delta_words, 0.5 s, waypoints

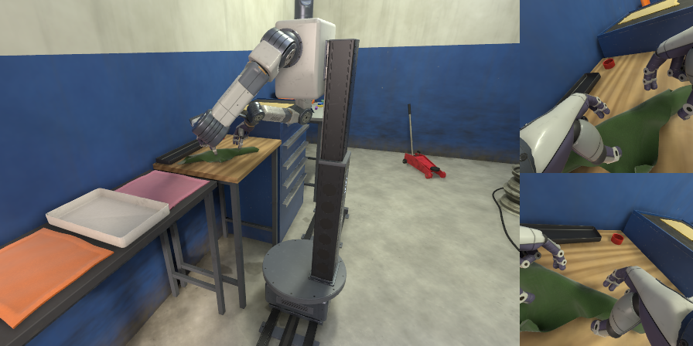R -127 443 1356, -28 96 -10, -33 0 94, 64, tips 15 7 125, 23 87 125, 6 87 126, -10 40 66, -22 39 59. L -246 453 1310, 24 95 18, 33 9 -94, 62, tips 15 -9 125, 23 -86 126, 7 -86 126, -10 -41 66, -21 -39 60. Base. Camera 1343, -1 41 91, 100 3 0

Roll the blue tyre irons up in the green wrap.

R left 18 down 24 near 8 cw 1 open 1t500500500m500500499r500500500l500500499 L left 18 down 16 near 2 tipnear 5 tipright 1 open 2t500501500i500500500m500500499r500501501l501500500 B500500499
